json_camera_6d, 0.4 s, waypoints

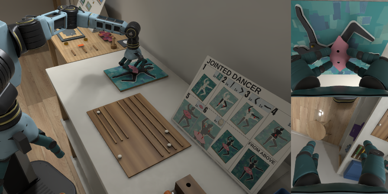R -235 141 479, -2 79 62, 61 -48 64, 112, tips 19 -66 131, 19 66 131, -19 66 131, -19 -66 131. L -65 -139 1280, -2 79 62, -86 30 -41, 29, tips 19 21 108, 19 -24 110, -19 -24 110, -19 22 109. Base. Camera 711, 2 -79 -62
{"right": {"position": [-0.235, 0.141, 0.479], "rotation": [-0.796, -0.388, 0.465, 0.605, -0.480, 0.635], "gripper": 0.112, "thumb": [0.019, -0.066, 0.131], "index": [0.019, 0.066, 0.131], "middle": [-0.019, 0.066, 0.131], "ring": [-0.019, -0.066, 0.131]}, "left": {"position": [-0.065, -0.139, 1.280], "rotation": [0.510, 0.539, -0.670, -0.860, 0.299, -0.414], "gripper": 0.029, "thumb": [0.019, 0.021, 0.108], "index": [0.019, -0.024, 0.110], "middle": [-0.019, -0.024, 0.110], "ring": [-0.019, 0.022, 0.109]}, "base": [0.000, 0.000, 0.000]}

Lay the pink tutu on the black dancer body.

{"right": {"position": [-0.235, 0.142, 0.478], "rotation": [-0.796, -0.387, 0.466, 0.605, -0.481, 0.634], "gripper": 0.112, "thumb": [0.019, -0.066, 0.131], "index": [0.019, 0.066, 0.131], "middle": [-0.019, 0.066, 0.131], "ring": [-0.019, -0.066, 0.131]}, "left": {"position": [-0.066, -0.135, 1.280], "rotation": [0.484, 0.552, -0.679, -0.875, 0.296, -0.382], "gripper": 0.015, "thumb": [0.019, 0.017, 0.106], "index": [0.019, -0.016, 0.105], "middle": [-0.019, -0.017, 0.106], "ring": [-0.019, 0.014, 0.105]}, "base": [0.000, 0.000, -0.001]}
